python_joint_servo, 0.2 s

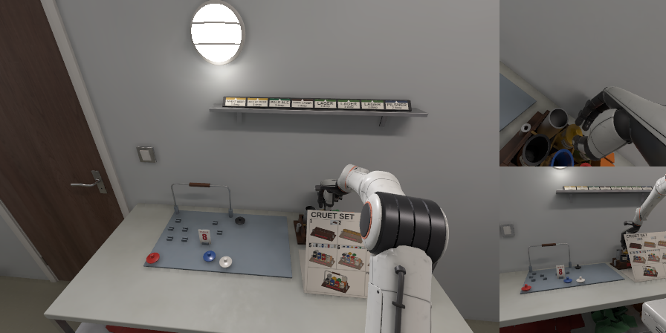R joints 13 39 77 13 32 -39, 826 -119 134, 4 -1 -100, 100 4 4, 20, tips 22 46 177, 34 87 178, 9 87 177, -14 56 91, -30 56 81. Torso joints 572. Base. Camera 33 163 785, 87 7 -49, 8 -100 0
arm.servo_j([0.228, 0.673, 1.347, 0.218, 0.555, -0.683])
arm.gripper.move(0.020)
arm.move_thumb(0.022, 0.046, 0.177)
arm.move_index(0.034, 0.087, 0.178)
arm.move_middle(0.009, 0.087, 0.177)
arm.move_ring(-0.014, 0.056, 0.091)
arm.move_little(-0.030, 0.056, 0.081)
torso.move(0.572)
base.move(0.000, 0.000, 0.000)

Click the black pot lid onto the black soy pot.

arm.servo_j([0.215, 0.649, 1.332, 0.168, 0.594, -0.643])
arm.move_ring(-0.014, 0.057, 0.093)
arm.move_little(-0.030, 0.056, 0.083)
